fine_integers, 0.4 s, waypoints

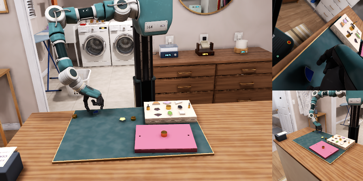R 264 -385 930, 0 0 -100, 2 100 0, 34, tips 15 13 124, 15 81 125, 6 43 74, -10 40 66, -22 39 59. Base. Camera 1405 -462 1495, -89 24 -39, 27 96 -4
26414,-38527,93037,370,31409,4,3436,1512,1262,12432,1508,8059,12508,646,4338,7395,-1024,4027,6578,-2176,3908,5929,0,0,0

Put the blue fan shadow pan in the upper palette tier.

26449,-38517,91237,368,31408,0,2469,1512,1862,12432,1509,7318,12511,647,4340,7406,-1026,4026,6590,-2135,3902,5919,-16,-6,1
